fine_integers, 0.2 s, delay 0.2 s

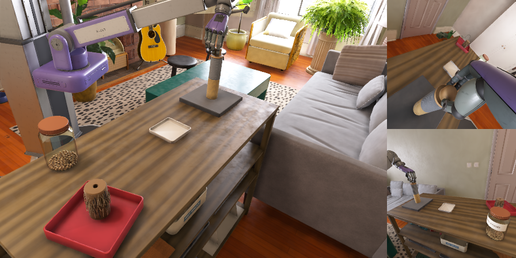R 755 -79 233, 0 0 -100, -18 -98 0, 26, tips 15 26 122, 21 68 123, 4 66 123, -13 61 119, -28 63 108. Base. Camera 841 -1162 568, -12 82 -56, 98 19 7
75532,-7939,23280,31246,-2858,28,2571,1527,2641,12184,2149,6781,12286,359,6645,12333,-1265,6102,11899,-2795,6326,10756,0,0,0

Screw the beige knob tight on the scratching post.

75537,-7890,23267,31287,-2436,18,2489,1545,2525,12195,2124,6882,12297,389,6749,12346,-1265,6083,11892,-2791,6322,10756,7,4,-1
